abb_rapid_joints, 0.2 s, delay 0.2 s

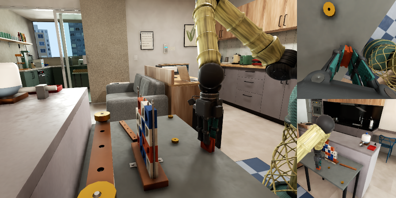R joints 141 30 19 119 -58 -43 -35, 643 -248 52, 0 0 -100, -99 16 0, 22. Torso joints 497. Base. Camera 1145 106 350, -55 -80 -24, -82 57 -3
MoveAbsJ [140.9,30.3,19.2,118.8,-57.6,-42.9,-35.1], vmax, fine, tool0;
g_MoveTo 21.6;
Set_torso [496.7];
Set_base [0.0,0.0,0.0];

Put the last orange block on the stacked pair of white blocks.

MoveAbsJ [143.7,32.6,20.4,114.5,-53.4,-49.5,-39.1], vmax, fine, tool0;
g_MoveTo 13.0;
